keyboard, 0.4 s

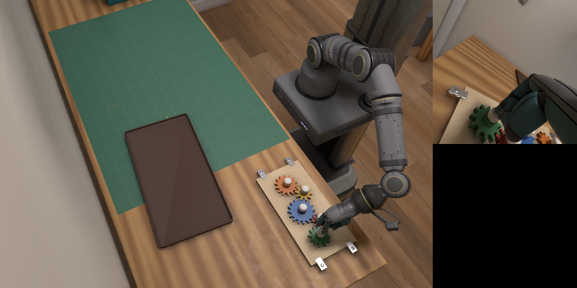R 276 951 359, -24 96 -17, -96 -27 -13, 0, tips 18 37 68, 15 40 105, 5 36 63. Base. Camera 1010, -1 83 56, 100 1 0

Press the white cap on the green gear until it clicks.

> r50 w3 k7 q1 l4 index -1 0 0
